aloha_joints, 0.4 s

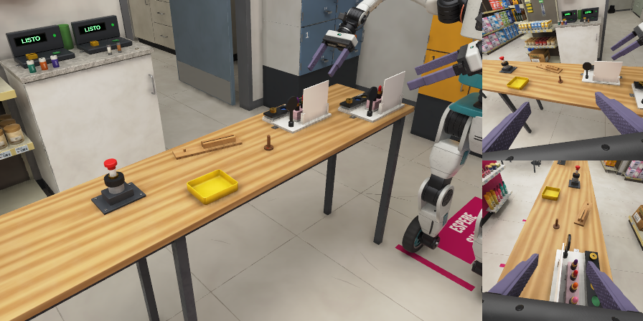R joints 61 112 -76 119 -102 26 18, 446 -516 1018, 74 0 -67, 0 -100 1, 95. L joints 64 23 -46 93 78 -63 165, 573 -57 1130, 32 -80 -50, -93 -37 0, 128. Torso joints 402. Base. Camera 1658 494 1531, -53 -68 -51, -77 63 -4
[1.114, 0.395, -0.800, 1.616, 1.364, -1.101, 2.886, 1.00, 1.056, 1.952, -1.327, 2.080, -1.775, 0.457, 0.322, 0.74, 0.402, 0.000, 0.000, 0.000]

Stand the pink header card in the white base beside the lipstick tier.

[1.112, 0.395, -0.801, 1.617, 1.362, -1.100, 2.886, 1.00, 1.073, 1.990, -1.313, 2.103, -1.719, 0.474, 0.278, 0.78, 0.403, 0.000, 0.000, 0.000]
